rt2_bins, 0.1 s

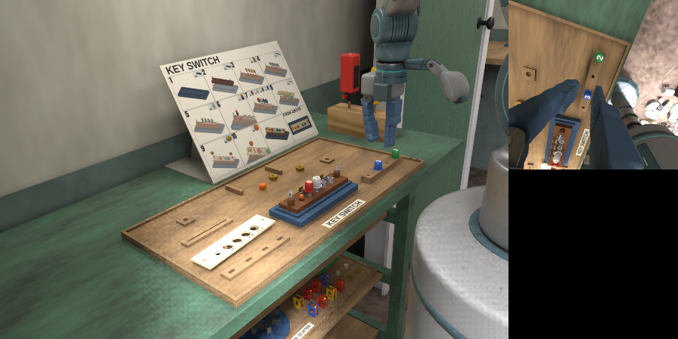R 503 -151 86, -2 1 -100, -92 -39 2, 25. Camera -243 485 442, 85 -35 -40, -41 -91 -6

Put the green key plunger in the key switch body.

0 131 117 125 128 128 128 185
